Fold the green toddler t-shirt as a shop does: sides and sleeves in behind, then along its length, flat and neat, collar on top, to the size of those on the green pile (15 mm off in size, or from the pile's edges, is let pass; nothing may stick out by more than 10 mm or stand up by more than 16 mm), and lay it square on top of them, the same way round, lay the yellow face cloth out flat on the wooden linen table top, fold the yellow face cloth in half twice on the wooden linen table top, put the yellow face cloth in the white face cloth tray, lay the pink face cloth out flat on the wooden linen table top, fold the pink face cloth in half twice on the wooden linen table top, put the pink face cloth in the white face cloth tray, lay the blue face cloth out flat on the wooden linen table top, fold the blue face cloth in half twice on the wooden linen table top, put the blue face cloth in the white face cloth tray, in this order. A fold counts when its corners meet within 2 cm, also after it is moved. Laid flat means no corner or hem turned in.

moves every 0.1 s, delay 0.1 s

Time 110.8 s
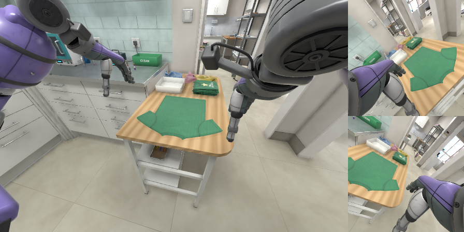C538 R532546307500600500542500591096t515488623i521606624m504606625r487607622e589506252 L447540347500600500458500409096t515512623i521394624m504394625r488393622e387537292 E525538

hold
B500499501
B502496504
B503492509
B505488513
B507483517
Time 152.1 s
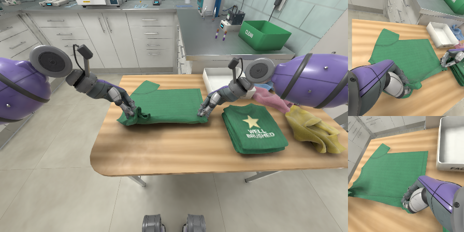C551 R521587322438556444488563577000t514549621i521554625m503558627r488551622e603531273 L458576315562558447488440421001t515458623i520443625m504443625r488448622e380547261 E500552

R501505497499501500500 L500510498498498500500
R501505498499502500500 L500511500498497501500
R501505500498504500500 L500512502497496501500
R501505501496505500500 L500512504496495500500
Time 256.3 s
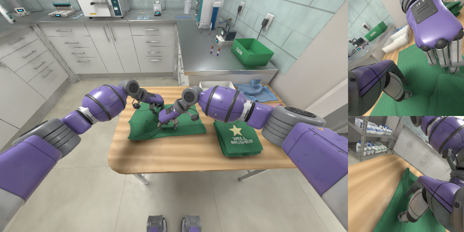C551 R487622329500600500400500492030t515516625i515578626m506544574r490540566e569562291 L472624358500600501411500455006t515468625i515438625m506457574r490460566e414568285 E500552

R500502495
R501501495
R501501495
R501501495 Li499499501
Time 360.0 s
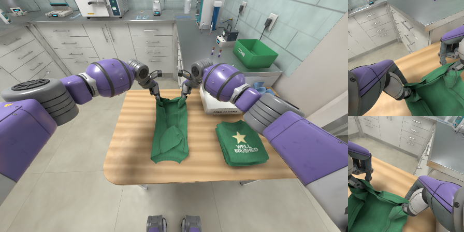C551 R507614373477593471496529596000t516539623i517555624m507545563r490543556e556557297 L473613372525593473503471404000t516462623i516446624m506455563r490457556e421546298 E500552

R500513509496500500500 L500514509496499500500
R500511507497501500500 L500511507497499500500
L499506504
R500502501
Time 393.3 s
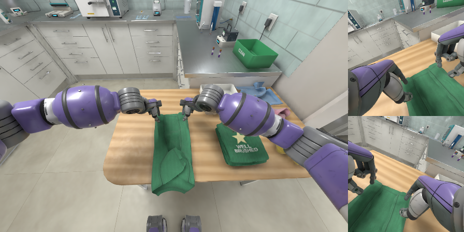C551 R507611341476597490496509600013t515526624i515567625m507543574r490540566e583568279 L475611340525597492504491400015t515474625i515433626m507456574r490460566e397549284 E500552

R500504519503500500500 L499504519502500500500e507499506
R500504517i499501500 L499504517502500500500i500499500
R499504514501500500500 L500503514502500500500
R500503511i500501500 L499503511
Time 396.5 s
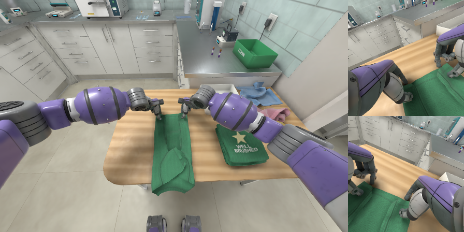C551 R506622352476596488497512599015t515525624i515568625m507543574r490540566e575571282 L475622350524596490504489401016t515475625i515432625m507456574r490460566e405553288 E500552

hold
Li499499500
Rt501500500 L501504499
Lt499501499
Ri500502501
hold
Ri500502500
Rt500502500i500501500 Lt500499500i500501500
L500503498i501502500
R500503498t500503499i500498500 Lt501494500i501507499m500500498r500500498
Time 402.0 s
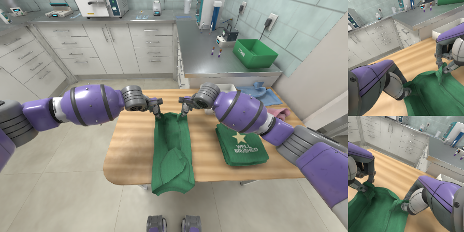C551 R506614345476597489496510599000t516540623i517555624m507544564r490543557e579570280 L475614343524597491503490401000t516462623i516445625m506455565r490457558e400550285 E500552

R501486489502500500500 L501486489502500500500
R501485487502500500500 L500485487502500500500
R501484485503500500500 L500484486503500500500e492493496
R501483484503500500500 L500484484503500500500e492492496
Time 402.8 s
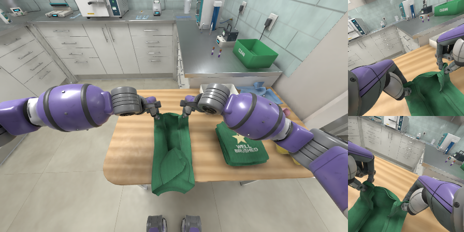C551 R507602334476597497497502600000t516540623i517555624m507544564r490543557e586568276 L475602332524597499503498400000t516462623i516445625m506455565r490457558e394546281 E500552

R501488485503499500500 L500488485503500500500
R501491488502499500500 L500490488503500500500
R500493490502500500500 L500493490502500500500
R500496494 L500496494
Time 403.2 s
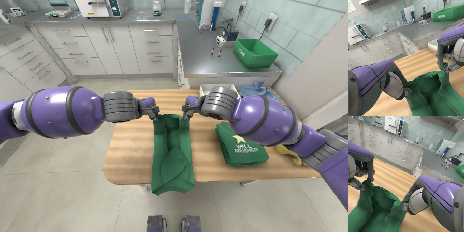C551 R507597328476597502496497600000t516540623i517555624m507544564r490543557e589567275 L475597327524597504503503400000t516462623i516445625m506455565r490457558e391546279 E500552

R500498497
hold
hold
hold
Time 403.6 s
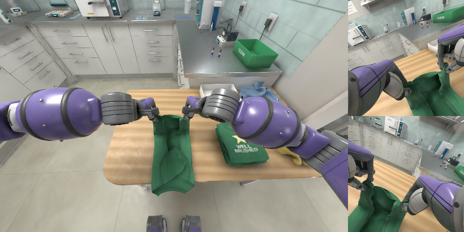C551 R507595326476597503496496600000t516540623i517555624m507544564r490543557e589567274 L475595325524597504504503400000t516462623i516445625m506455565r490457558e391546279 E500552

hold
R500500501 L500500501 B499500500
R500500502 L500500502
R500500503 L500500502 B497500500
R500500504 L500500503 B496500500
R500500505 L500500505 B495500500
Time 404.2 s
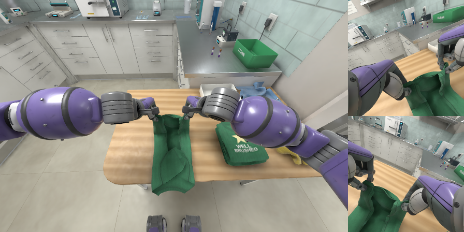C551 R507596327476597503496496600000t516540623i517555624m507544564r490543557e589567274 L475596326524597504504503400000t516462623i516445625m506455565r490457558e391545279 E500552

R500500505 L500500506 B494500500
R500500507 L500500507 B493500500
R500500508 L500500508 B492500500
R500500509 L500500509 B491500500
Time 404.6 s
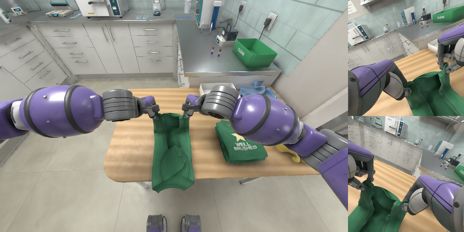C551 R507596329476597502496497600000t516540623i517555624m507544564r490543557e588567275 L475596328524597504503503400000t516462623i516445625m506455565r490457558e392545279 E500552

R500500510 L500500510 B490500500
R500500511 L501499510 B489500500
R500500512 L501499511 B489500500
R500500512 L500500513e504496505 B488500500
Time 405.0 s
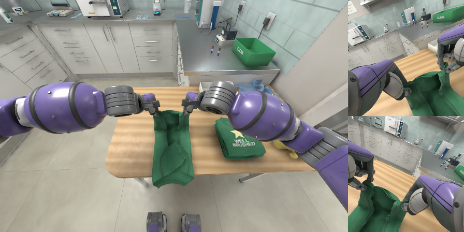C551 R507596334476597502496497600000t516540623i517555624m507544564r490543557e587566276 L475596332524597504503503400000t516462623i516445625m506455565r490457558e393545281 E500552

R500499513 L499500514 B487500500
R500500514 L500500514 B486500500
R500499515 L500500514 B485500501
R500500515 L500500515 B484500501
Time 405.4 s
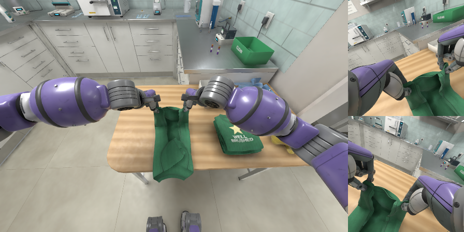C551 R507596340476597502496497600000t516540623i517555624m507544564r490543557e585566278 L476596338524597504503503400000t516462623i516445625m506455565r490457558e395544282 E500552

R500500516 L500500516501500500500 B484500500
R500500517 L500500517 B483500500
R500500517e495495507 L500500518 B483500500
R500500517 L500500517 B483500500
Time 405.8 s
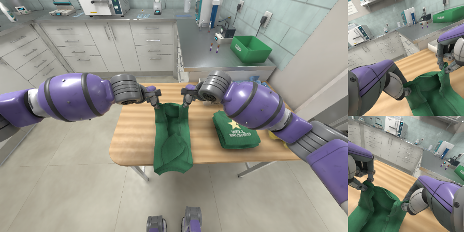C551 R507596346476597502496497600000t516540623i517555624m507544564r490543557e583565281 L475596344524597504503504400000t516462623i516445625m506455565r490457558e396544284 E500552

R500500517 L499500517 B483500500
R500500518 L500500518 B482500500
R500500518 L500499518e508496507 B482500500
R500500518 L500499519 B481500500
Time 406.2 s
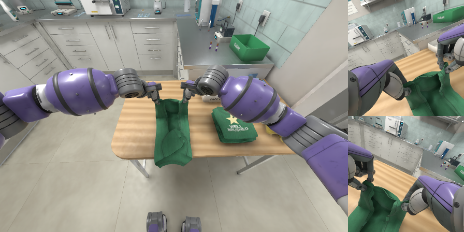C551 R507596353476597502496497600000t516540623i517555624m507544564r490543557e581564283 L475596351524597504503504400000t516462623i516445625m506455565r490457558e399544286 E500552

R500499518501500500500 L500500518 B482500501
R500500519 L500501518 B482500500
R500500519 L500500518 B482500500
R500500518 L500500518 B482500500
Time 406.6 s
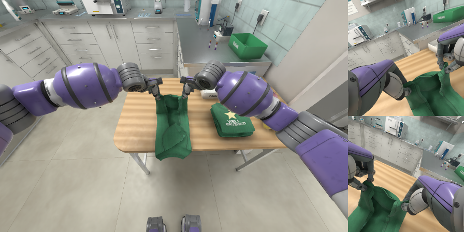C551 R507596361476597503496496600000t516540623i517555624m507544564r490543557e576562286 L476596360524597504503504400000t516462623i516445625m506455565r490457558e403543289 E500552

R500499517 L500499518 B482500501
R500500518 L500499518 B482500500
R500500518 L499500518 B482500500
R500500517 L500500517 B483500500
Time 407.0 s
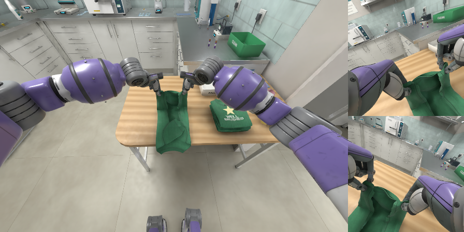C551 R507596369476597503496496600000t516540623i517555624m507544564r490543557e572561289 L475596367524597504503504400000t516462623i516445625m506455565r490457558e407543291 E500552

R500499516 L500500517e510496507 B483500500
R500500516 L500500516 B484500500
R500501516 L500501516 B485500500
R499500515 L500500514 B486500500
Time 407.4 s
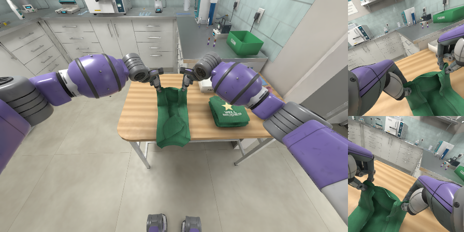C551 R507596375476597503496496600000t516540623i517555624m507544564r490543557e568559292 L475596374524597504503504400000t516462623i516445625m506455565r490457558e411542294 E500552

R500500514 L500500514 B486500500
R500500513e492493506 L500500514 B486500500
R500499512 L500499512 B487500501
R500500512 L500499511 B488500501
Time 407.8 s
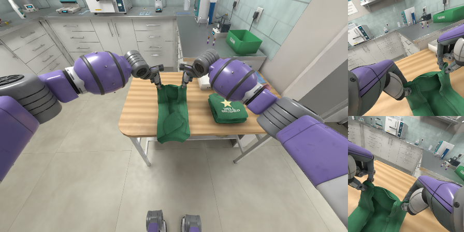C551 R507596381476597503496496600000t516540623i517555624m507544564r490543557e564557295 L476596380524597504503504400000t516462623i516445625m506455565r490457558e415542296 E500552

R500501512 L500501511 B489500500
R500500510 L500500510 B490500500
R500499508 L500500509 B491500500
R500500508 L500500508 B492500500
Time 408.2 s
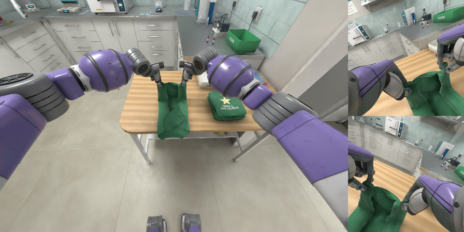C551 R507596385476597503496496600000t516540623i517555624m507544564r490543557e561555296 L476596384524597504503504400000t516462623i516445625m506455565r490457558e418542298 E500552

R500500508 L500500508 B493500500
R500500506 L500500506 B494500500
R501500505 L500500505 B495500500
R500500504 L500500504 B496500500
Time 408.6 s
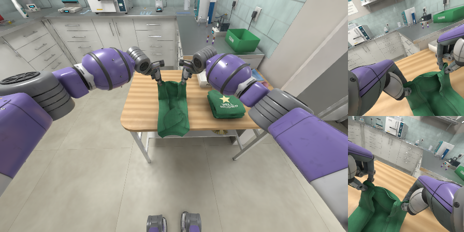C551 R507596388476597503496496600000t516540623i517555624m507544564r490543557e559554298 L476596386524597505503504400000t516462623i516445625m506455565r490457558e420542299 E500552

L500500503
R499500502 B499500500
hold
hold
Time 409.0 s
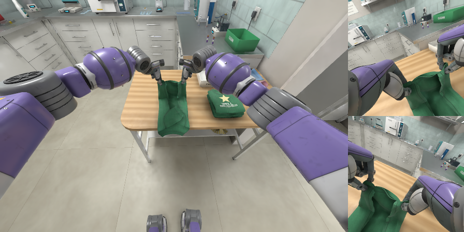C551 R507596389476597503496496600000t516540623i517555624m507544564r490543557e558554298 L476596387524597505503504400000t516462623i516445625m506455565r490457558e421542299 E500552

L500500500
hold
hold
R500497496 L500497496
R500494492501500500500 L500494492501500500500
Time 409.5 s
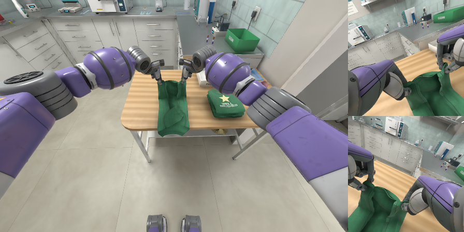C551 R507596389476597503496496600000t516540623i517555624m507544564r490543557e557554298 L476596387524597505503504400000t516462623i516445625m506455565r490457558e422542299 E500552

R501492489 L500492489
R501492488501500500500 L500492488501500500500
R501491488 L501491487501500500500
R501492486501500500500 L501491487501500500500
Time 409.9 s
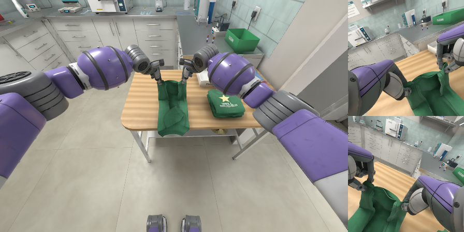C551 R507592385476597505496494600000t516540623i517555624m507544564r490543557e562555297 L476592383524597506504506400000t516462623i516445625m506455565r490457558e417542298 E500552

R501492484 L501492485501500500500
R501493483501500501500 L501493483501500500500
R501494482502500501500 L501495481502500500500
R501497481502500500500 L501497481
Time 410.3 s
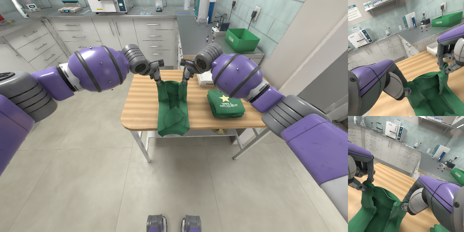C551 R508589378475597506496492600000t516540623i517555624m507544564r490543557e568556294 L476589377524597508504508400000t516462623i516445625m506455565r490457558e412541295 E500552

R501499480502500500500 L501499480502501500500
R501500478502500500500 L501500479503501500500e486499492
R501502477503500500500 L501501477503500500500
R501501476503500500500 L501501477503500500500
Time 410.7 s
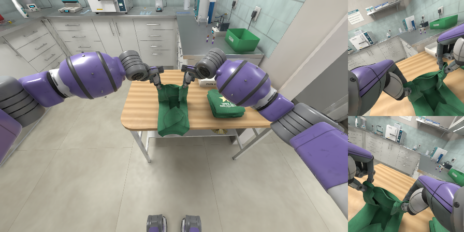C551 R508589370476596510497489599000t516540623i517555624m507544564r490543557e574560290 L476589368524596512503512401000t516462623i516445625m506455565r490457558e406541292 E500552

R501502475503500500500e516505488 L501502475503500500500
R501502475503500500500 L501502475503500500500
R501503475503500500500 L501503475503500500500
R501504475504500501500 L502504475504500500500
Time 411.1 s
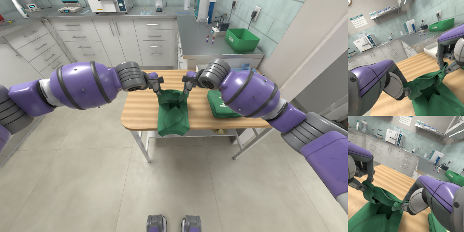C551 R508589360476596515497484599000t516540623i517555624m507544564r490543557e580562285 L477589358524596517503516401000t516462623i516445625m506455565r490457558e401543288 E500552

R501506475506500501500 L502506474506500501500
R501507474507500500500 L502508474507500501500
R501509475507500500500 L501509475508500500500e492510490
R501510477507500500500 L501510477508500500500
